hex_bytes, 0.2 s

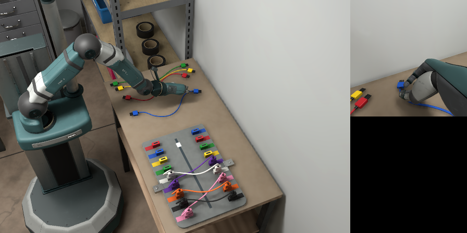R 37 1375 1349, 33 66 67, 93 -11 -36, 5, tips 15 31 124, 16 57 126, 7 44 74. Base. Camera 1434, 0 76 65, 100 0 0

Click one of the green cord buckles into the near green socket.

84D7678DA8498E78CFFFF80182B800800800800800800800800800800
